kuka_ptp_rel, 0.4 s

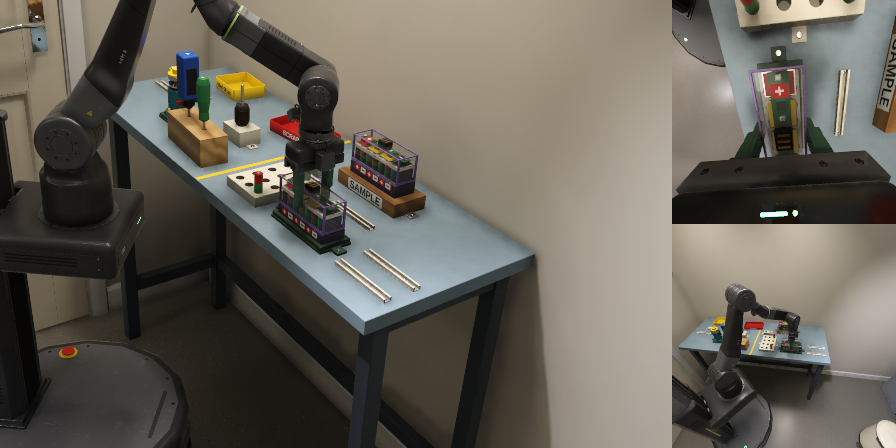R joints 0 36 84 0 61 52, 560 -62 78, 0 0 -100, 78 63 0, 54. Torso joints 414. Base. Camera 628 -1509 849, -1 87 -50, 100 5 7

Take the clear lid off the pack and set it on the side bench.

PTP_REL {A1 0.01, A2 -0.31, A3 -0.28, A4 0.00, A5 0.61, A6 -0.01}
GRIP(45.1)
